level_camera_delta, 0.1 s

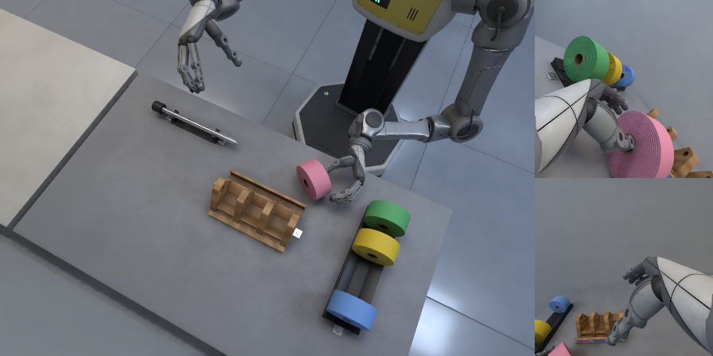R -100 610 502, 45 67 -59, -67 -19 -72, 104, tips 9 -10 133, 25 112 135, 7 113 135, -11 113 131. L 179 893 342, -87 17 -46, -47 0 88, 52, tips 13 -16 134, 25 -84 136, 7 -84 135, -11 -85 131. Base. Camera 1734, 1 92 38, 100 -1 0

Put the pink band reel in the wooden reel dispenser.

R500500500500500500500 L511500506500500500497t501497500i500500500m500500500r500500500 B500500500
